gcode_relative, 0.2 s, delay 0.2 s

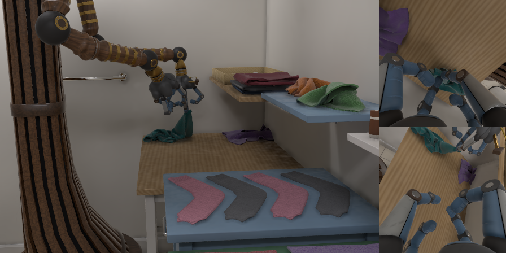R 457 -111 997, 48 50 -72, 83 -53 19, 27, tips 0 -20 173, 34 0 132, 0 27 179, -34 0 133. L 582 179 920, 11 -4 -99, -31 -95 1, 1, tips 0 7 177, 34 0 132, 0 -14 180, -34 0 132. Camera 46 -1943 1282, 25 95 -20, 97 -26 -1

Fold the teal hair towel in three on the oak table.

T1 G91 G1 X0.0 Y0.0 Z0.0 A0.0 B0.0 C0.0 S29.2
T1 M100 (thumb) 0.0 1.5 -1.1
T2 G91 G1 X-1.1 Y-11.1 Z25.8 A-1.3 B-1.0 C1.8 S0.0
